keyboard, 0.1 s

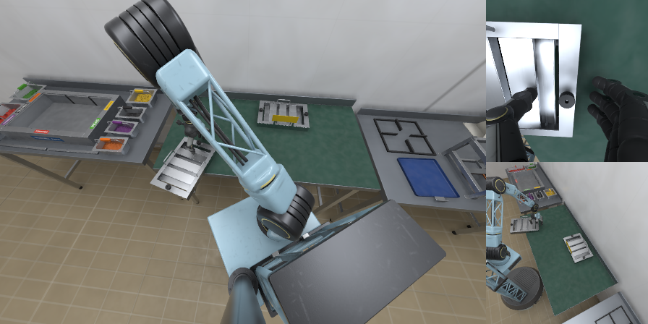R -269 789 608, -1 100 -3, 39 3 92, 98, tips 0 -68 176, 30 54 178, 0 54 178, -30 54 178. Base. Camera 837, 0 86 51, 100 0 0

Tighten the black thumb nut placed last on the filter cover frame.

> x22 thumb 0 3 0 index 0 -4 0 middle 0 -4 0 ring 0 -4 0
